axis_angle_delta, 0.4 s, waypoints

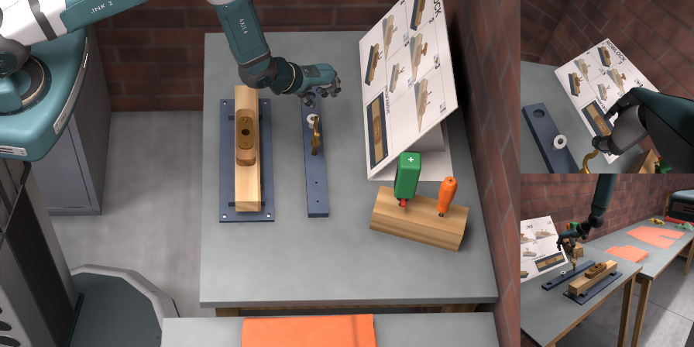R 576 328 154, 20 12 -97, 83 51 23, 22, tips 15 21 124, 15 73 125, 6 44 74. Camera 624 -888 1603, -9 56 -82, 99 15 0

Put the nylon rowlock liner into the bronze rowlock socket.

position: -1.9 2.8 -6.6; rotation: -0.51 0.83 0.23 13.6; gripper: 2.5; thumb: 0.0 -0.2 0.0; index: 0.0 0.1 0.0; middle: 0.0 0.0 0.0
